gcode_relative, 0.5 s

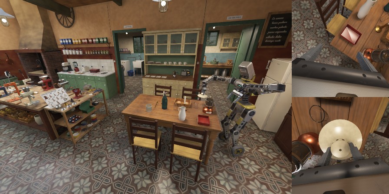R 503 -273 235, 0 0 -100, -6 -100 0, 55. L 457 319 398, 53 0 -85, -1 -100 0, 110. Base. Camera 1535 1621 1084, -2 -91 -41, -100 4 -3

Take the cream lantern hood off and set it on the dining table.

T1 G91 G1 X0.1 Y-27.3 Z-107.5 A0.0 B-0.2 C-8.0 S45.5
